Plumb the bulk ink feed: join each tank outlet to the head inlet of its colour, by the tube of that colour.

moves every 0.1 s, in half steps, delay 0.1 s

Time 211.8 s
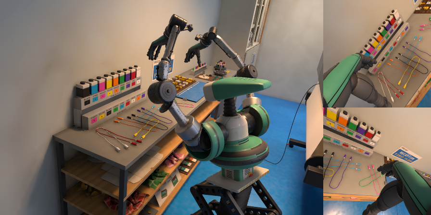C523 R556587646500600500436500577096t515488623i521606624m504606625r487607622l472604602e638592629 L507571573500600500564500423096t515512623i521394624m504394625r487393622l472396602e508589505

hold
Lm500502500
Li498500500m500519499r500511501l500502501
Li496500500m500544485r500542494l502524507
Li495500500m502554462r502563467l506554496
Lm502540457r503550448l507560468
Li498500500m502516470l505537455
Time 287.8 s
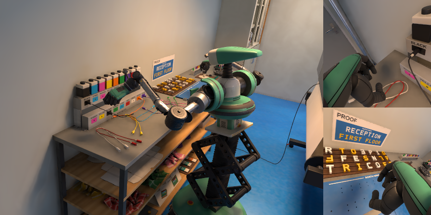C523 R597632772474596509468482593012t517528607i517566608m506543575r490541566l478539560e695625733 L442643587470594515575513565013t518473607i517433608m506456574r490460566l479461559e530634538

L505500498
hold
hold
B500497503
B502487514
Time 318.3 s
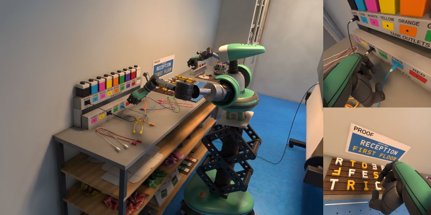C523 R575632792473596502442482580012t517528607i517566608m506543575r490541566l478539560e681624783 L470664655480593530584501553013t517472606i517433608m507456574r490460566l479461559e540611580

L551472542503568499500
L553484545503570499500
L554488548503570499500
L553492550503568499500e509500487
L553496550503568499500e502498496
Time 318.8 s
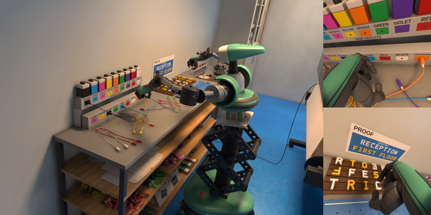C523 R575632792473596502442482580012t517528607i517566608m506543575r490541566l478539560e681625783 L484659667502593537600500493013t517472606i517433608m507456574r490460566l479461559e547614570

L551500551503568499500e494496504
L551510551501568498500e488498514
L549518550501568498500
L546530546501568498500
L540546541501568498500
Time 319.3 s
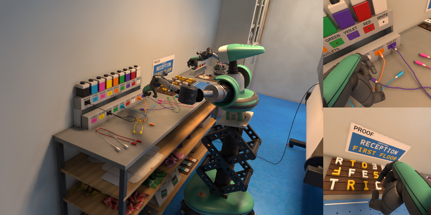C523 R575632792473596502442482580012t517528607i517566608m506543575r490541566l478539560e680625783 L499661680524593529577500436013t517472606i517433608m507456574r490460566l479461559e545613573

L530556533501560498500
L519562523501544498500
L512560513501526498500
L506544505500512500500
L504526500e498500504
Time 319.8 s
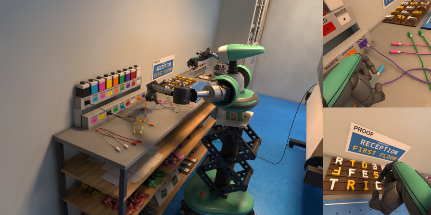C523 R575632792473596502442482580012t517528607i517566608m506543575r490541566l478539560e680625783 L505675686535592517545500411013t517472606i517433608m507456574r490460566l479461559e538618582

L501512498
hold
L500500500
hold
L502502501t501497500i501503500
L503512504t501498499m500500499r500500499
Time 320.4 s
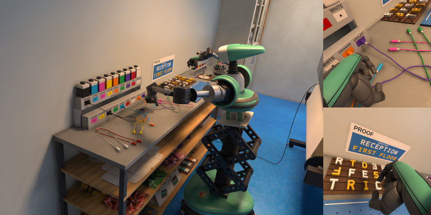C523 R575632792473596502442482580012t517528607i517566608m506543575r490541566l478539560e681625783 L506678686535592517545500411013t517472606i517433608m507456574r490460566l479461559e538618582

L504524506t501500500i500501500m499500500r500499500
L504536506t500500499i500501500
L504542505502500501500t500497499i500504498m500500499r500500499l500500499
L503538504t500499500i499500500m500501500r500501500l500500501
L502528501t500498500i500502499l501500500
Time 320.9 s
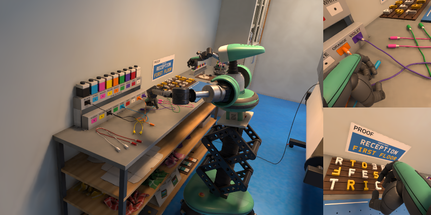C523 R575632792473596502442482580012t517528607i517566608m506543575r490541566l478539560e681625783 L506685687535592517545500411009t518470605i518436607m506456574r490459566l479461559e537621584

L500518500t500500501i500499501m500500501r500500501l500500501
L500510500
hold
Lt500501500
Lt500499500i500501500
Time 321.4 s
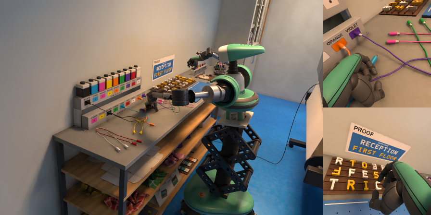C523 R575632792473596502442482580012t517528607i517566608m506543575r490541566l478539560e681625783 L507689687534592518545501411008t518469606i518436608m506457574r490460566l478461560e537622585

Lt500495500i500505500
hold
Li501505500
Li501505500
Li501505500
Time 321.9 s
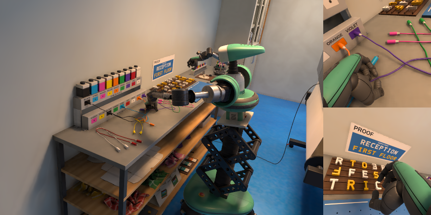C523 R575632792473596502442482580012t517528607i517566608m506543575r490541566l478539560e681625783 L507689687534592518545501411001t518465606i518441608m506457574r490460566l478461560e537622585

Lt500499500i500505500
Lt500498500i500505500
Lt500497500i501505499
Lt500497500i501505499
Lt500496500
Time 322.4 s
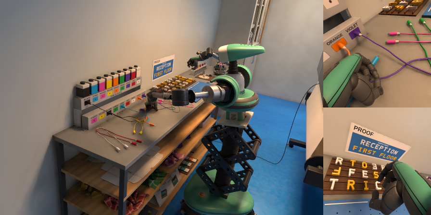C523 R575632792473596502442482580012t517528607i517566608m506543575r490541566l478539560e681625783 L507689687534592518545501411000t518463606i519448608m506457574r490460566l478461560e537622585

Lt499495500i500504498
Lt500497498r500500499l501500499
Lt500494496i501506495m500500497r500500497l501500498
Lt501492495i502509494l501500497
Lt501491495i502509494m500500497r500500497
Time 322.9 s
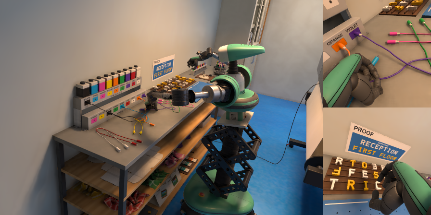C523 R575632792473596502442482580012t517528607i517566608m506543575r490541566l478539560e681625783 L507689687534592518545501411000t518462607i519449609m506457574r490460565l479461559e537622585

Lm500500497r500500497l501500497
Lm500500497r500500497
L500498500m500500497r500500497l500500498
Lm500500497r500500497l500500498
Lt501492496i502508495m500500497l500499498
